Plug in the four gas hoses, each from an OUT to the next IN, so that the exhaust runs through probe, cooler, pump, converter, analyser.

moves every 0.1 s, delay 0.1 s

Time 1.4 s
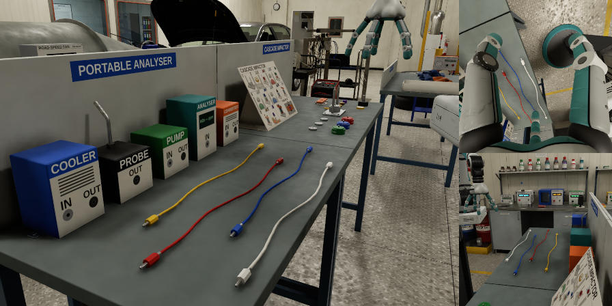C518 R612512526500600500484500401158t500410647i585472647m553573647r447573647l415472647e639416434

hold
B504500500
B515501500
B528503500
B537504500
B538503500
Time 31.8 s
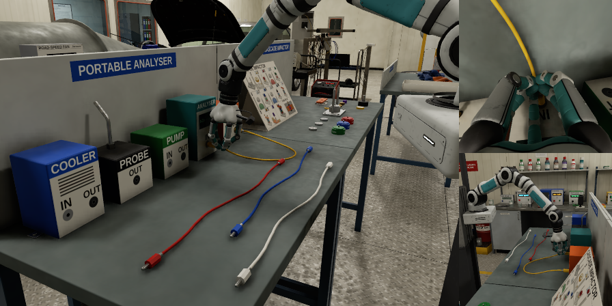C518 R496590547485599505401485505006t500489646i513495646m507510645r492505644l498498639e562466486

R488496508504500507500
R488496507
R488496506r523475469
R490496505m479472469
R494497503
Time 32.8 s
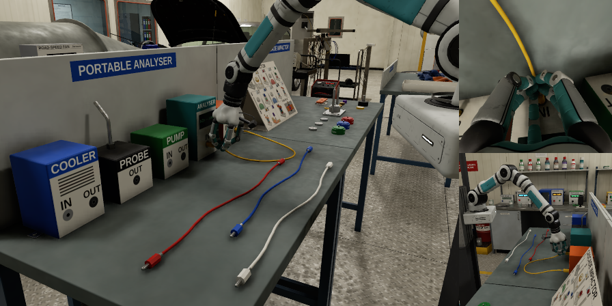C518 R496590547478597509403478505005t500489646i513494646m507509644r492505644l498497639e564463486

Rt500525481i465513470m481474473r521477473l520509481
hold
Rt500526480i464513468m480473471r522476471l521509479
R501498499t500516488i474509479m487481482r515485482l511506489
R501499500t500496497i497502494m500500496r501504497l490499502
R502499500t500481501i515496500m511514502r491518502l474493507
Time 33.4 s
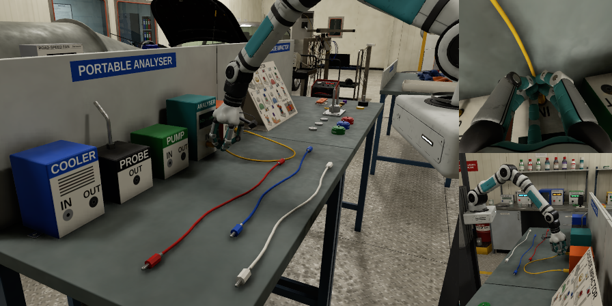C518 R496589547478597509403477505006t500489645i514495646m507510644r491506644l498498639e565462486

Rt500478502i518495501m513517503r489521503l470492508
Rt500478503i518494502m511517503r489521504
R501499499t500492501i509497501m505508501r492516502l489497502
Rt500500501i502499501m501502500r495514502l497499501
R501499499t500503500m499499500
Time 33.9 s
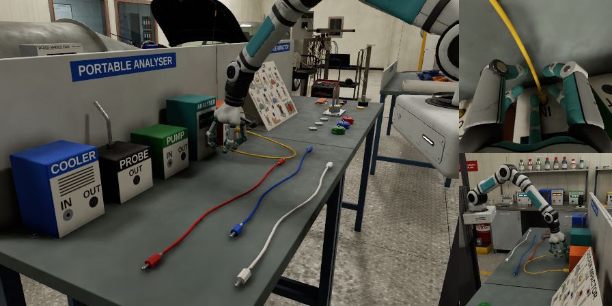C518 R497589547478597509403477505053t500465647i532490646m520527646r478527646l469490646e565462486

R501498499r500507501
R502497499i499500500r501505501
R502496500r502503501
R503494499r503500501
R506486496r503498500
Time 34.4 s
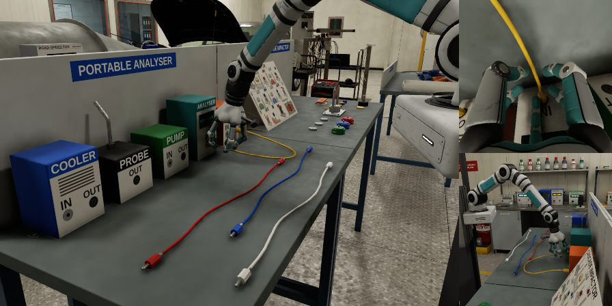C518 R498589547478597509403477505054t500468647i531490647m519526646r478533647l469490647e565461486

R508479492500498500500r503496500
R508477484500493499500r502495499
R507480476499487498500r501495499
R503484467499484497500r501496499
R499487459499483497500
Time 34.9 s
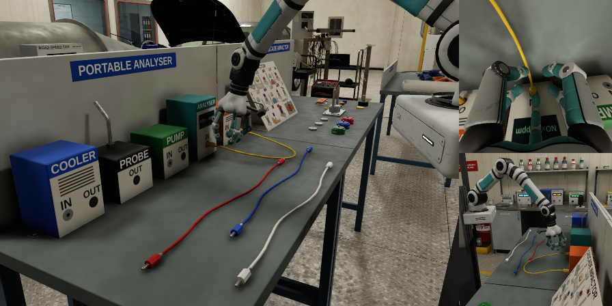C518 R501579539478597506403479492049t500468646i531490647m519526646r481528647l469490647e569452481

R496490453499483497500
R494492450500483497500
R492494449500484497500
R491495448500485497500
R490496448499486497500
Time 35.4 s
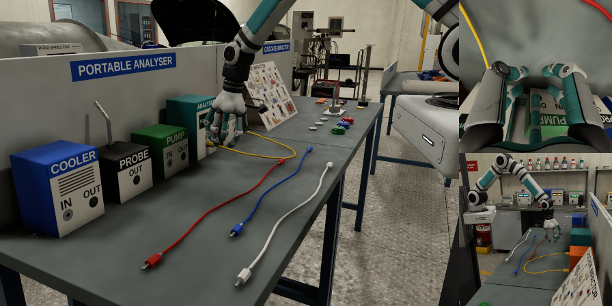C518 R498575512483599500409485462048t500468646i531490647m519526646r481526647l469490647e568444470

R489497449499487498500
R489498450500488498500
R489498450500488498500
R488498449500487498500
R488499449500487498500
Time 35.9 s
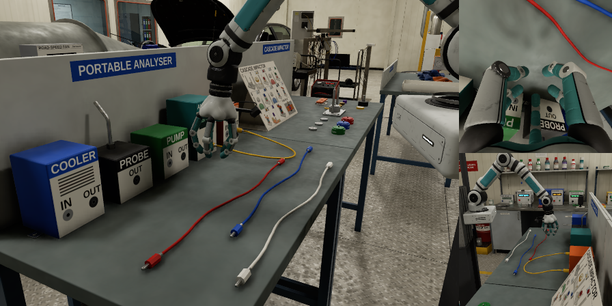C518 R491574484488599496420489441048t500468646i531490647m519526646r481526647l469490647e565440457

R488499450501488498500
R488499450501488498500
R488500450500488498500
R487501450500488499500
R487503450501487499500
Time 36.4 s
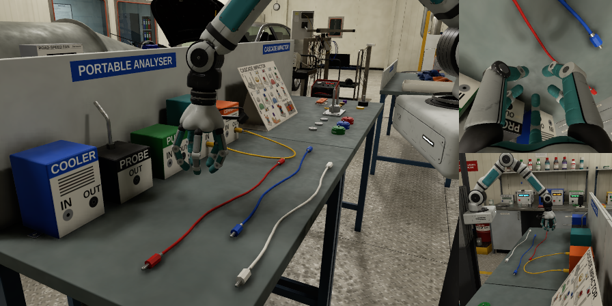C518 R484574456494600496436493423048t500468646i531490647m519526646r481526647l469490647e560440444

R487503450501487498500
R487504451501487498500
R487505451501487499500
R488507451501487499500
R488510452501487499500
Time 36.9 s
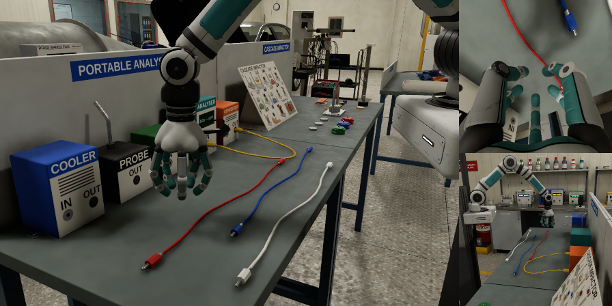C518 R476577426498600498459498409048t500468646i531490647m519526646r481526647l469490647e553446429

R489514457501487499500
R490517463501488499500
R494518476500492499500
R498516488500496500500
R500509496
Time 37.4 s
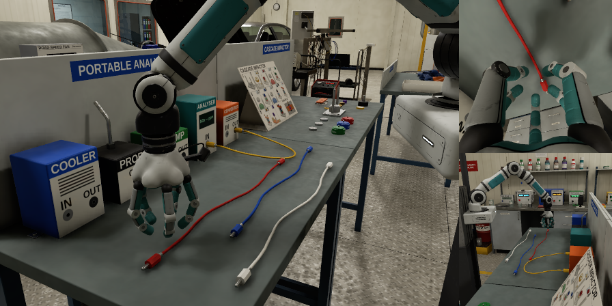C518 R471586409501600500476500403048t500468646i531490647m519526646r481526647l469490647e547454420

hold
R501499501
hold
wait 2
R501498502
hold
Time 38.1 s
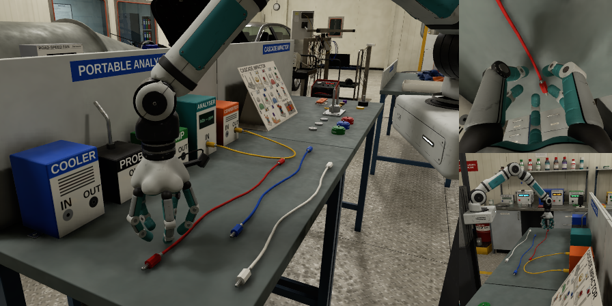C518 R471588408500600500476500403048t500468646i531490647m519526646r481526647l469490647e546456419

hold
hold
R501505502
R501511502500499500500
R501515502500498500500
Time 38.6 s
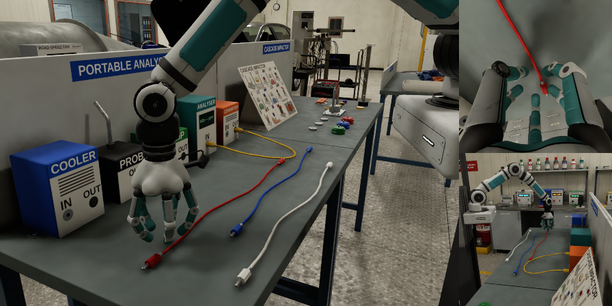C518 R471589409500600500476500403048t500468646i531490647m519526646r481526647l469490647e546457420

R501515502
R501513501
R501511501t500502500i498501500m500499500r501498500l502501500
R501507501t500505500i495502500m497496500r503496500l506502500
R501504501t500508500i492503500m495493500r505493500l509503500
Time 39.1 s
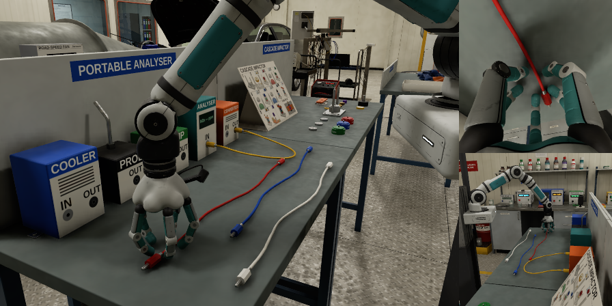C518 R471597409500600500478500402047t500469646i530490647m519526646r482525647l470490647e543462419

Rt500510500i490503500m494491500r506491500l510503500
Rt500511500i489504500m493490500r507490500l511503500
Rt500505500i494502500m497496500r503495500l506502500
Rt500505500i494502500m497495500r503495500l506502500
Rt500505498i492503496m495493496r505493496l508503496
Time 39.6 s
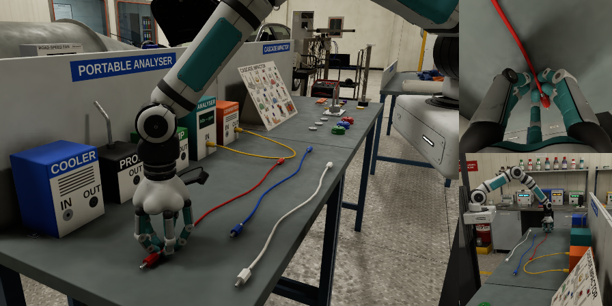C518 R471597409500600500478500402022t500481647i518494647m512516647r489515647l482494647e542462419

Rt500516491i477507486m486480486r514481486l522507486
Rt500525483i467511474m479471474r521472474l532510474
Rt500522486i472509479m483475479r518477479l522507483
Rt500518488i475509481m486479482r516480482l517507486
Rt500515490i477509483m488481484r515483484l515506488
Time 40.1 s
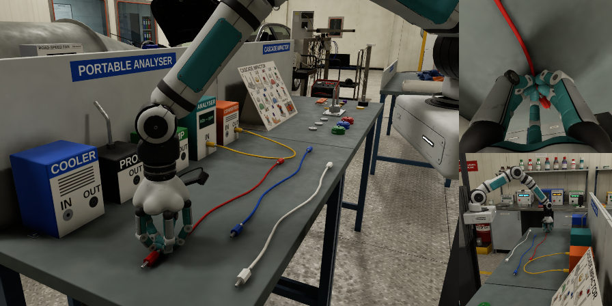C518 R471598409500600500478500402009t500487644i513494645m506511644r491509644l494497641e542462419

Rt500514491i479508485m489482486r514484486l514506490
Rt500513492i480508486m489483487r513485487l513505491
Rm490484487l512505491
Rt500512493i481508487m490484488r513486488l511505492
Ri482507488m490485489r512487489
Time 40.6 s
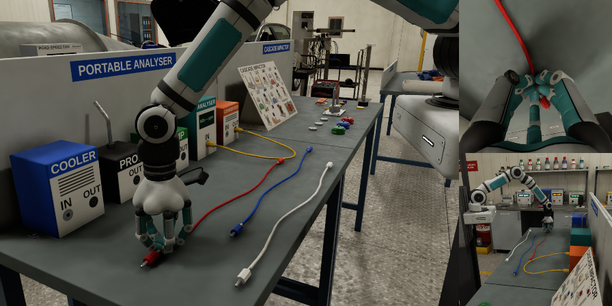C518 R471598409500600500478500402009t500487645i513494645m507511644r491509644l494497641e542462419

R501498501t500511493m491486489l510504493
R501489501499501500500t500511494i483507489m491486490r511488490l509504494
R500479501499504500500t500513492i479508486m489483487r514485487l513505491
R498477501500509500500t500522484i469511474m482474475r520476475l523509479
R496479501500514500500t500525481i465512468m480471470r522473470l527510474
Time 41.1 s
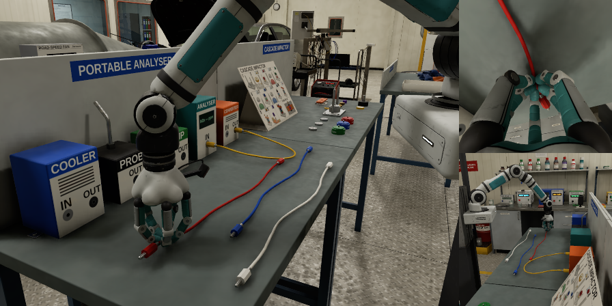C518 R470592409500600500474500404009t500487645i513495645m507511644r491509644l495497641e544460420

R495482500499517500500i465513468m480471469r522472469
R493484501499518501500t500524481r522475471
R492487501500518501500
R490489501500518500500
R488491501499518500500
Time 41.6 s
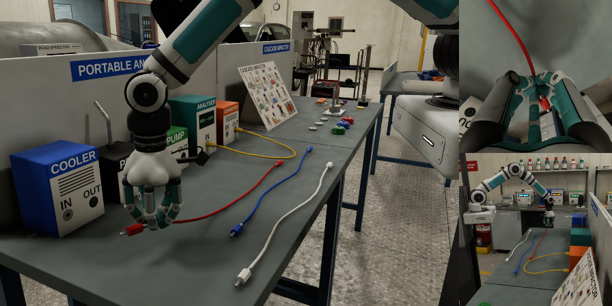C518 R466584409499600499444499417007t500489644i513495645m506510644r492506643l495497641e546456420

R488494501499518501500
R487496502500517501500
R487497502500517501500
R486499501500518501500
R487500501500518501500
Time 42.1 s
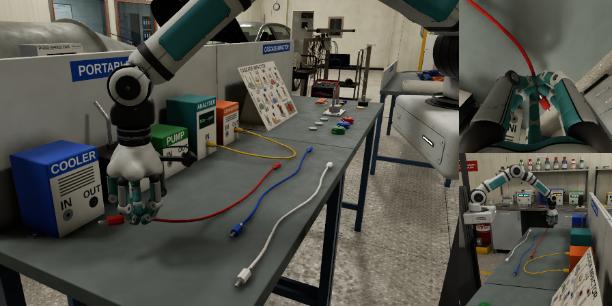C518 R458582409498600499420498441007t500489644i513495645m506510644r492506643l495497641e543460421

R487501502500518501500
R487502502499518501500
R487502502499518501500
R489502502500518501500
R489501503500517501500
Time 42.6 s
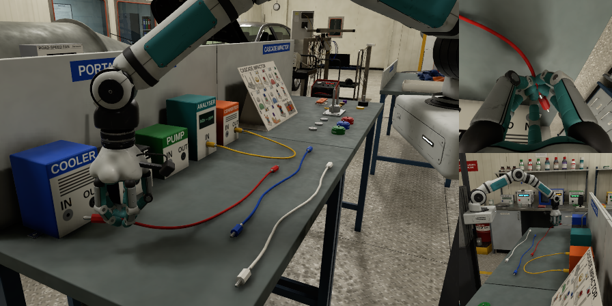C518 R450583410497600500404497472007t500489644i513495645m506510644r492506643l495497641e540467421

R489502503500517501500
R490502503500518501500
R491503503500518501500
R491502504500518501500
R492503505500517501500
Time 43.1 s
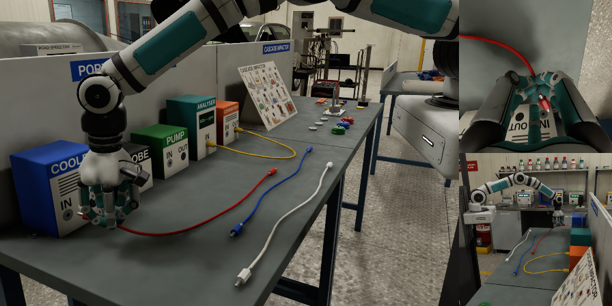C518 R444585411496600502400496505007t500489644i513495645m506510644r492506643l495497641e537473421

R491503506500513500500
R489504506500508500500
R491504506
R494502505
hold
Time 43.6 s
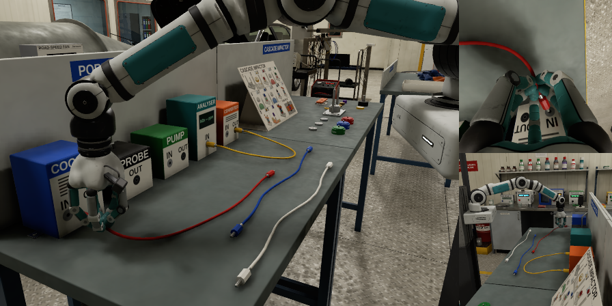C518 R439588414496600503403495522007t500489644i513495645m506510644r492506643l495497641e534482422

hold
hold
hold
R498500502500501500500
R495502504499502499500
R495503504499502498500
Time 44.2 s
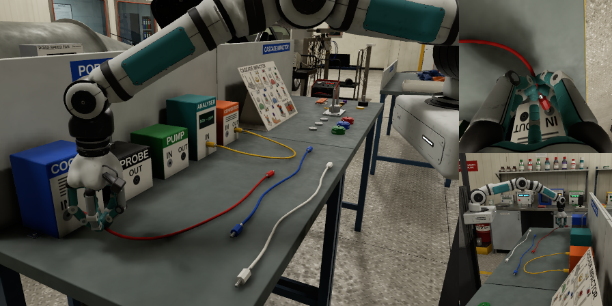C518 R437588415496600502403496523007t500489644i513495645m506510644r492506643l495497641e533486422

R496502504499501498500
R496501504
R496501504
R497502503
R497501503
